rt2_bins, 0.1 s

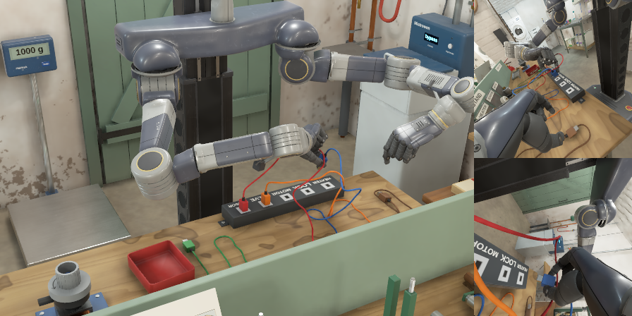R 354 120 136, 5 68 -73, -91 34 25, 9, tips 16 28 125, 17 59 127, 7 45 63, -10 43 56, -22 42 51. L 442 298 130, -23 -9 -97, 16 98 -13, 25, tips 15 -19 124, 15 -74 126, 6 -44 74, -10 -40 66, -21 -39 59. Base. Camera 1516 -717 900, -78 40 -48, 46 89 0

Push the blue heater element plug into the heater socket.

0 125 135 123 136 119 136 255 128 128 128 128 128 128 128 128 128 128 128 128 128 128 128 130 131 127 134 133 135 189 128 128 128 128 128 128 128 128 128 128 128 128 128 128 128 128 128 128
